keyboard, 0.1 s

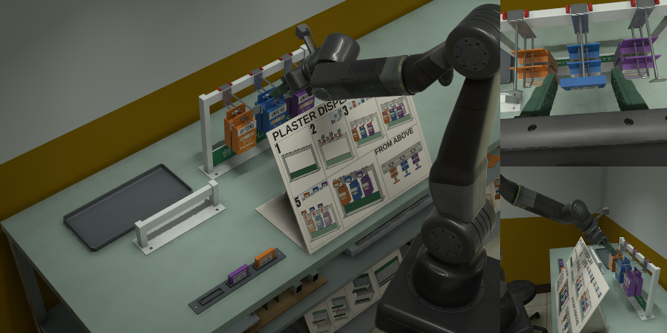R 70 1106 1491, -43 74 53, 77 0 63, 64. Base. Camera 1363, -1 67 74, 100 2 0

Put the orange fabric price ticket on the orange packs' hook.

> d2 r5 s2
